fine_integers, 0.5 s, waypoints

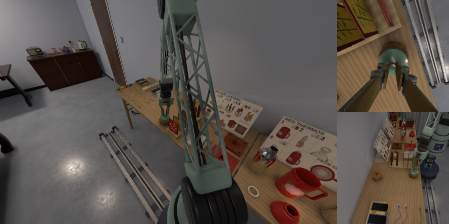R 662 -383 114, 18 -11 -98, 52 85 0, 18. Camera 42 152 825, 56 -52 -64, -68 -73 0
66162,-38334,11418,7928,28270,-843,1780

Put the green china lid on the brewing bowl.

66230,-38398,11056,7923,28260,-850,5006
